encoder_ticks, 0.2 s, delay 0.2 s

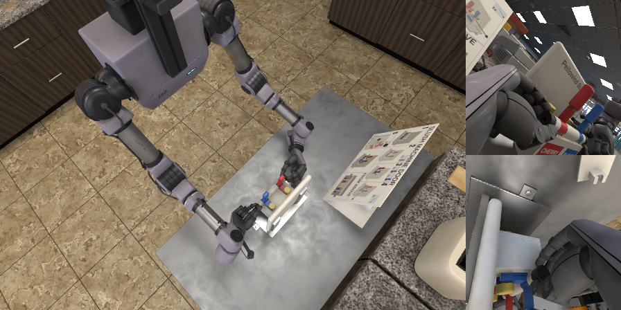R joints 25 -1 65 56 -107 115, 483 -57 960, 0 100 -1, -50 -1 -86, 21, tips 15 28 124, 22 64 125, 5 64 125, -12 41 56, -28 40 52. L joints 10 13 57 125 -68 -42, 480 125 962, 1 -100 0, -96 -1 -28, 19, tips 16 -29 125, 22 -63 125, 5 -63 125, -11 -40 58, -27 -37 53. Torso joints 619. Base. Camera 643 -246 2010, -34 25 -91, 71 70 -7
2335,2039,2783,2683,827,3355,21,15,28,124,22,64,125,5,64,125,-12,41,56,-28,40,52,2163,2197,2699,3467,1277,1574,19,16,-29,125,22,-63,125,5,-63,125,-11,-40,58,-27,-37,53,619,0,0,2048

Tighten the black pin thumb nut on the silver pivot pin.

2236,2033,2941,2642,945,3172,27,15,25,124,22,68,125,5,68,125,-12,41,56,-28,40,52,2081,2192,2920,3229,1415,2023,26,15,-25,124,22,-67,125,5,-68,125,-12,-40,58,-27,-37,53,619,0,0,2048
